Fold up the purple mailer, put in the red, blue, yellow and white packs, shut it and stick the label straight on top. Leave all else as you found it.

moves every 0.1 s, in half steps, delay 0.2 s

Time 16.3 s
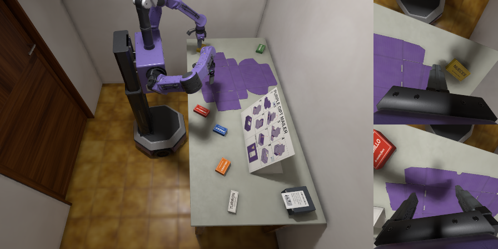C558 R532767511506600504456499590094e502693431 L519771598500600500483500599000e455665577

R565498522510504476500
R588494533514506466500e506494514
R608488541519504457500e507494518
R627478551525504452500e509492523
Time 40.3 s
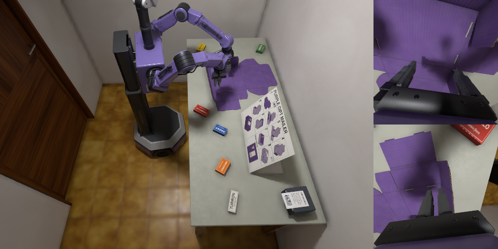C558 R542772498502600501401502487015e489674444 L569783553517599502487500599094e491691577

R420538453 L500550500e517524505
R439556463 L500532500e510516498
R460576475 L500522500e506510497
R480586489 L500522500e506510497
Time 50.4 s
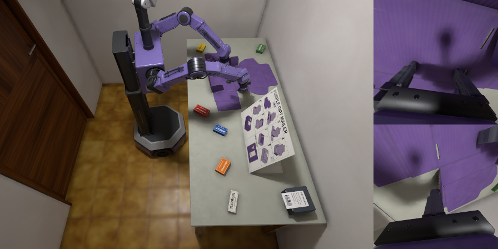C558 R594779503529589535488467594000e511691456 L569795552518598502487500599094e495697578

R497540578486498509500
R498552565479498510500
R499556552473498510500
R500552537
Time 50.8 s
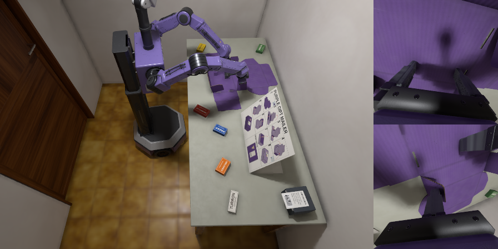C558 R593783517524592531488471595000e514694469 L569795552518598502487500599094e495697578

R502546524489498503500
R503534511
R503524506
hold
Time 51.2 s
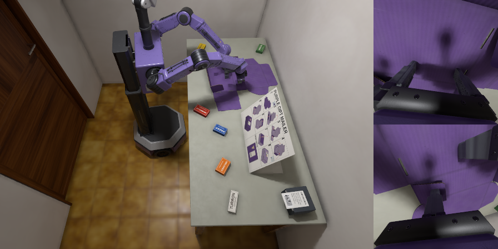C558 R592791523520596521487481597000e516699478 L569795552518598502487500599094e495697578

R506506500500500503500
R507482490490498513500
R510456479482496521500
R512440459482496524500
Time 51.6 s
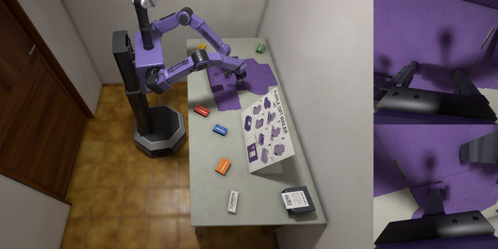C558 R592791523518596520487482597000e516700479 L569795552518598502487500599094e495697578

R513442440489498523500
R516456421495500520500
R516470412497498517540
R513468435496484510540
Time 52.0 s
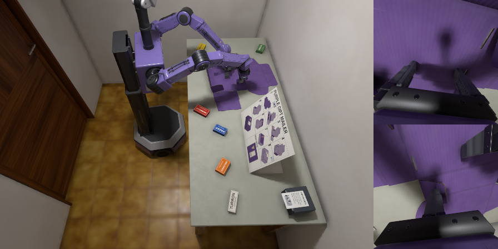C558 R593782516507599513487488598000e517701477 L569795552518598502487500599094e495697578

R509460467494470503540
R507462493494458497540
R506472503493454496540
R507488504494454494521
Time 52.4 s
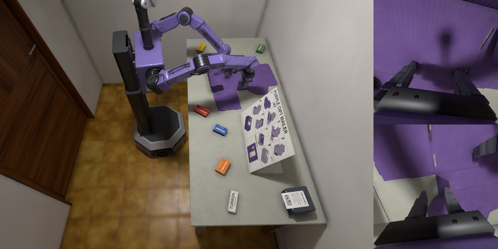C558 R594774506501599511474490596073e518700473 L569795552518598502487500599094e495697578

R507498507493454493500
R507504507493454493500
R509506508493454493500
R509506508494456494500
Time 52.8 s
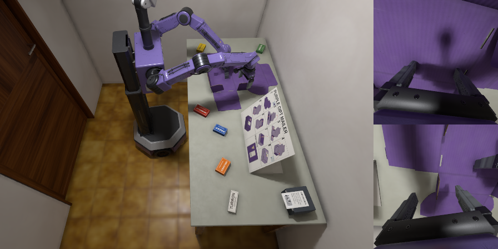C558 R594772506502600508452494587094e517700473 L569795552518598502487500599094e495697578

R509506508494456494500
R507506507494454494500
R507504507494454494500
R507504507494454494500
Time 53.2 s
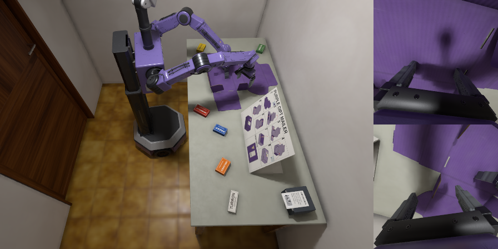C558 R595772508504600505430500571094e517700473 L569795552518598502487500599094e495697578

R509504508494454494500
R509506508494454494500
R509506508493454493500
R507510507493456493500
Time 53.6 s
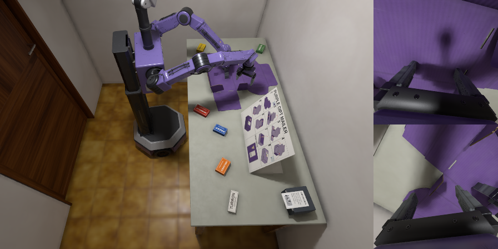C558 R595772509508600503411505546094e517700473 L569795552518598502487500599094e495697578

R507514507494456494500e503502489
R509528506494456494500
R509544506494456494500
R507566504494462494500
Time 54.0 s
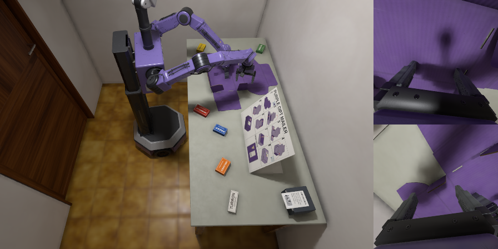C558 R595773510511599502403510524094e518700472 L569795552518598502487500599094e495697578

R506576503496468496500
R504562501497480497500
R506536500
hold
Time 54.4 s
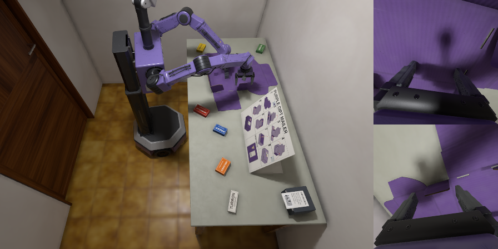C558 R596783510513599501401513501094e519704471 L569795552518598502487500599094e495697578

hold
R506504500501500501500
hold
hold
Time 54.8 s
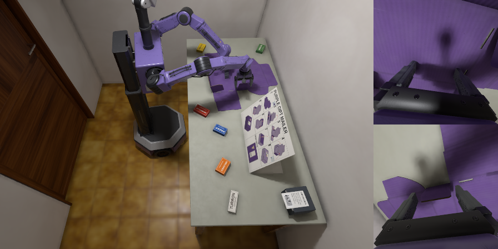C558 R596785510514599501401514499094e519704471 L569795552518598502487500599094e495697578

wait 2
R504506501
R507508501
R507510501
hold
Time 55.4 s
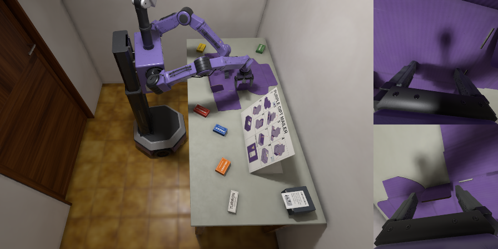C558 R596785510514599502401514499094e520704471 L569795552518598502487500599094e495697578

R504506501
hold
hold
hold
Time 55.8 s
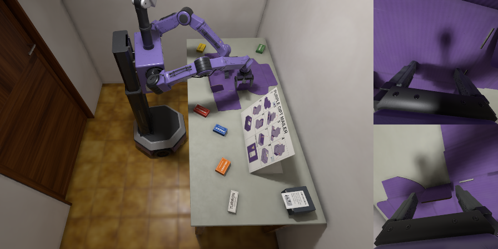C558 R596786510514599502401514499094e520704471 L569795552518598502487500599094e495697578

R490502493499498501500 L501532501500498503500
R476494488497494506500 L504532501
R469482486497492511500 L504532501500496500500
R469472489497492520500 L504532501500496500500
R466466492497494525500
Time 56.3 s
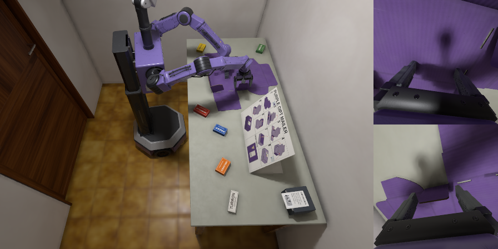C558 R593785509513599501401513497094e518701469 L569795552517599502487500599094e495697578

R459464493496494530500
R449466492496494530500
R442470491495494531500
R438478489496494533500
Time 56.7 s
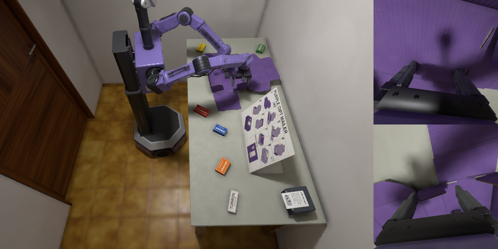C558 R586777507500600500400500493094e517699468 L569795552517599502487500599094e495697578

R436486491496494533500
R438498489496494530500
R442508491497494525500
R449518492499496516500 L503532500500498500500
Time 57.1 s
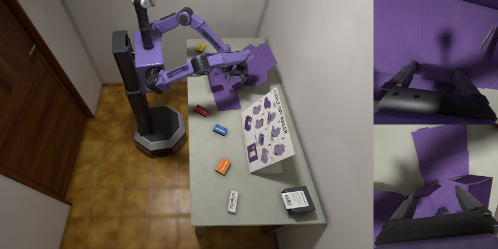C558 R576772506484599498402484490094e516696466 L569795552517599502487500599094e495697578

R456526493500498503500e484480468 L500532500500500500500
R463532495501498490500
R472534498501500484500
R480530503503500486500
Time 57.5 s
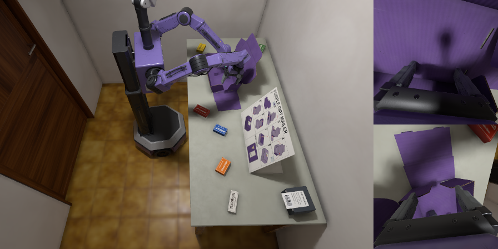C558 R567773504480598497403480488094e512692460 L569795552518598502487500599094e495697578

R490526510503500489500
R500524511503500491500
R509524508501500493493
R511530506500500492500
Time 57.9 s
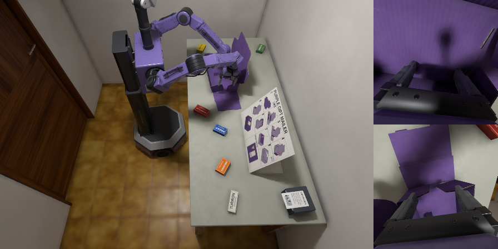C558 R563775505491600499401491488094e509688457 L569795552518598502487500599094e495697578

R514532503501500490489
R516534501501498490500 L500532500
R517532500501500490490 L500524500
R514534500 L500488500
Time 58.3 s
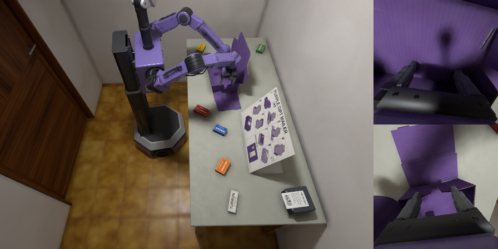C558 R564776506497600500401497488074e508687457 L569795552518598502487500599094e495697578

R513528498499500499497 L500446500
L502408507
L500390514500500503460
L495406531500502503460
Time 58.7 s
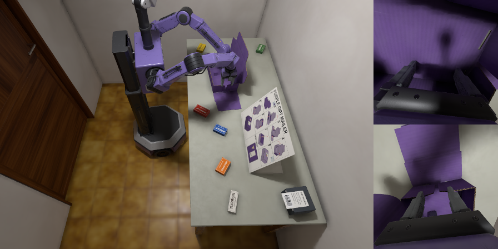C558 R566777506501600500401501487058e508686457 L568788552518598502487500599094e492692579

L492426551500502506460
L484452577499504507460
L479472596500504508460e474470572
L475488612500504508482
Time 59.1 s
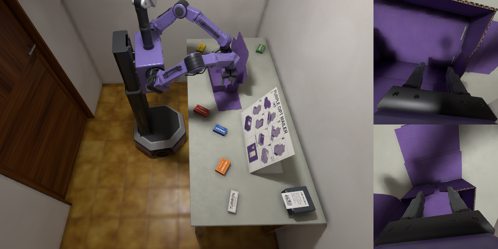C558 R566777506501600500401501487058e508687458 L567774558517599502488500599033e487685585

L472498621500504508500
L472506623499504510500
L472510623499504510500
L472520621500504511500
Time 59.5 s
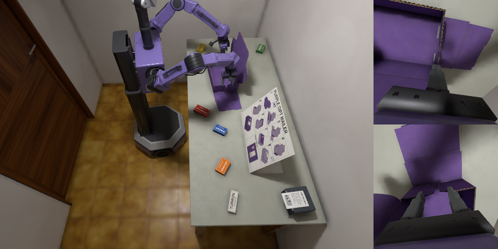C558 R566777506501600500401501487058e508686457 L561771580512599501491500600000e482681599

L473530616500504511500
L475544612500504511500
L476556608502504510500e495526562
L479564596500504508500
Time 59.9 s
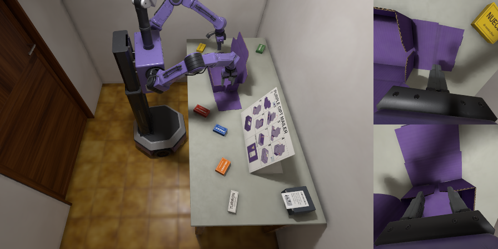C558 R566777506501600500401501487058e508686457 L555775600506600500493500600000e479682611

L483572581500504508500
L489574560500502508500
L495574537500502506500
L500566514
